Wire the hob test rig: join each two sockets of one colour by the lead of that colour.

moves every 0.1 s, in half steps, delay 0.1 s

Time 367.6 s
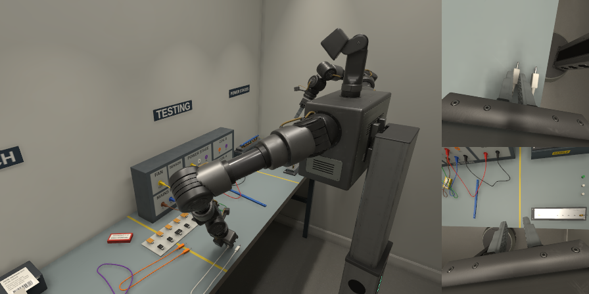C522 R608602614459591511539506592030e696549611 L508700466528588538581500441011e480590400

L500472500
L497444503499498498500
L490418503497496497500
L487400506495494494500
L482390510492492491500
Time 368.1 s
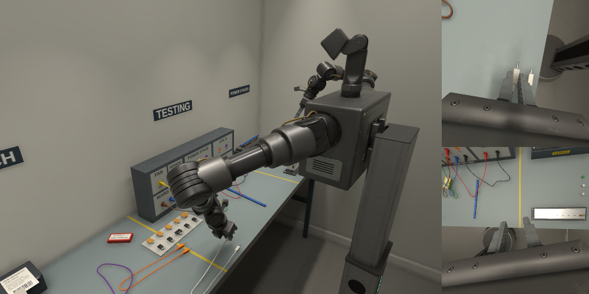C522 R608602614459591511539506592030e696549611 L506688466528588538582498443011e480584396

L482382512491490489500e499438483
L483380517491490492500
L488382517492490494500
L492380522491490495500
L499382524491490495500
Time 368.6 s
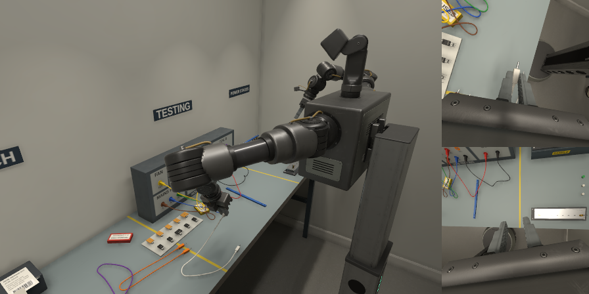C522 R608602614459591511539506592030e696550611 L502659470530589534586490451012e481570390

L503382529489492496500e489444522
L504384530487492497500e488440533
L505384535486490499500e487434544
L510384538484488500500
L514386540484488503500
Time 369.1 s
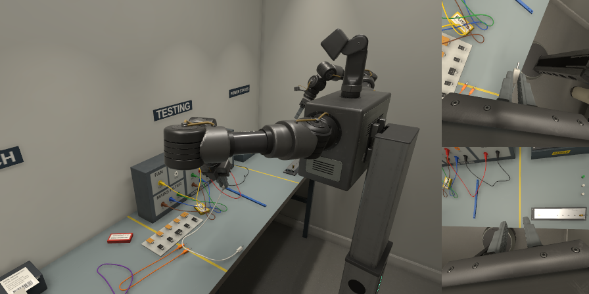C522 R608602614459591511539506592030e696550611 L503630477529591528590483460011e479557395

L517390540483486504500
L518392542482484507500e502410576
L521392545481480508500e510400582
L523392548480478511500e525386585
L528394550482474512500e541378582
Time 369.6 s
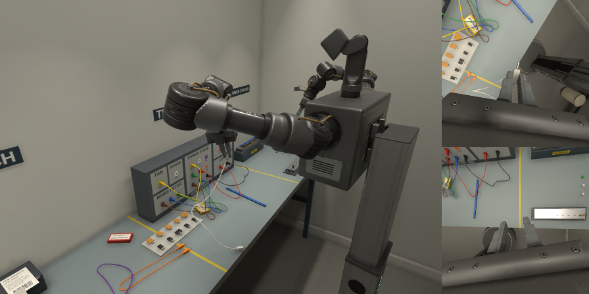C522 R608602614459591511539506592030e696550611 L507602487521596517595483475011e478536412

L528396550481470515500e559370579
L528400547484466515500e570378570
L527404545487464516500e580386561
L529404548490464516500e585400560
L536408553494466515500e594408558
